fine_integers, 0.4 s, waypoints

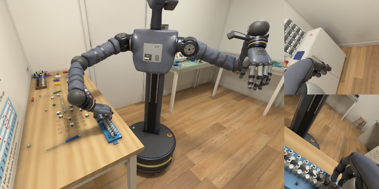R 490 -175 40, -6 3 -100, -72 69 7, 4, tips 17 33 106, 18 61 108, 6 43 72, -10 41 65, -21 40 59. L 390 459 320, 0 0 -100, -100 0 0, 96, tips 15 12 123, 21 -106 124, 4 -106 125, -13 -107 122, -28 -104 102. Base. Camera 1032 164 530, -86 -21 -47, -25 97 3
48957,-17498,4005,12087,-28464,-787,389,1723,3292,10618,1790,6101,10823,612,4262,7240,-1004,4053,6475,-2146,3995,5854,38968,45910,32003,22206,-22217,9,9600,1504,1200,12308,2111,-10566,12423,398,-10620,12530,-1255,-10691,12154,-2815,-10437,10222,0,0,0

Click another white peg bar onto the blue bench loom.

49816,-18179,4725,12327,-29100,1210,396,1732,3266,10634,1782,6077,10809,608,4342,7354,-956,4059,6585,-2137,3899,5908,38969,45917,31998,22206,-22217,11,9600,1504,1200,12308,2111,-10566,12423,398,-10620,12530,-1255,-10691,12154,-2815,-10437,10222,-1,0,-6
